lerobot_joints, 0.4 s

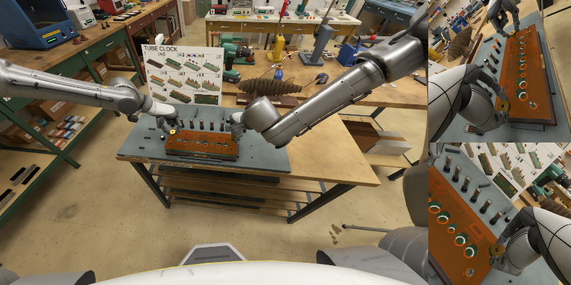R joints 103 56 -126 135 28 -56 120, 551 -122 85, 0 1 -100, 99 14 0, 10, tips 15 31 134, 17 68 135, 7 48 68, -11 46 61. L joints 96 63 -109 116 100 -22 -9, 604 141 86, 1 0 -100, -32 95 0, 7, tips 16 -35 133, 28 -67 134, 7 -49 68, -11 -47 60. Torso joints 720. Base. Head -4 50. Camera 133 -7 555, 64 -4 -77, -7 -100 0
{"right_j1.pos": 103.4, "right_j2.pos": 56.1, "right_j3.pos": -126.1, "right_j4.pos": 135.0, "right_j5.pos": 28.2, "right_j6.pos": -55.8, "right_j7.pos": 120.0, "right_grip.pos": 10, "right_thumb_x.pos": 15.4, "right_thumb_y.pos": 31.2, "right_thumb_z.pos": 134.2, "right_index_x.pos": 16.8, "right_index_y.pos": 67.5, "right_index_z.pos": 135.1, "right_middle_x.pos": 7.2, "right_middle_y.pos": 47.8, "right_middle_z.pos": 68.5, "right_ring_x.pos": -10.7, "right_ring_y.pos": 45.8, "right_ring_z.pos": 60.6, "left_j1.pos": 95.9, "left_j2.pos": 63.2, "left_j3.pos": -108.8, "left_j4.pos": 115.7, "left_j5.pos": 100.0, "left_j6.pos": -22.3, "left_j7.pos": -9.3, "left_grip.pos": 6, "left_thumb_x.pos": 16.0, "left_thumb_y.pos": -34.8, "left_thumb_z.pos": 133.3, "left_index_x.pos": 27.7, "left_index_y.pos": -66.5, "left_index_z.pos": 134.3, "left_middle_x.pos": 6.8, "left_middle_y.pos": -48.8, "left_middle_z.pos": 68.2, "left_ring_x.pos": -10.9, "left_ring_y.pos": -46.7, "left_ring_z.pos": 60.4, "t1.pos": 720.2, "forward.pos": 0.0, "left.pos": 0.0, "turn_left.pos": 0.0, "pan.pos": -4.1, "tilt.pos": 49.8}

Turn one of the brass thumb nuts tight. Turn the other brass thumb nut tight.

{"right_j1.pos": 104.2, "right_j2.pos": 45.3, "right_j3.pos": -118.2, "right_j4.pos": 133.5, "right_j5.pos": 54.3, "right_j6.pos": -79.2, "right_j7.pos": 147.7, "right_grip.pos": 0, "right_thumb_x.pos": 17.4, "right_thumb_y.pos": 44.2, "right_thumb_z.pos": 130.2, "right_index_x.pos": 17.8, "right_index_y.pos": 57.5, "right_index_z.pos": 132.1, "right_middle_x.pos": 7.2, "right_middle_y.pos": 48.0, "right_middle_z.pos": 68.5, "right_ring_x.pos": -10.7, "right_ring_y.pos": 46.2, "right_ring_z.pos": 60.0, "left_j1.pos": 82.4, "left_j2.pos": 56.5, "left_j3.pos": -83.7, "left_j4.pos": 97.4, "left_j5.pos": 127.7, "left_j6.pos": -58.5, "left_j7.pos": -66.1, "left_grip.pos": 0, "left_thumb_x.pos": 21.0, "left_thumb_y.pos": -64.8, "left_thumb_z.pos": 120.3, "left_index_x.pos": 21.7, "left_index_y.pos": -41.5, "left_index_z.pos": 122.3, "left_middle_x.pos": 6.8, "left_middle_y.pos": -48.8, "left_middle_z.pos": 68.2, "left_ring_x.pos": -10.9, "left_ring_y.pos": -46.8, "left_ring_z.pos": 60.3, "t1.pos": 721.8, "forward.pos": 0.0, "left.pos": 0.0, "turn_left.pos": 0.0, "pan.pos": -4.0, "tilt.pos": 49.7}
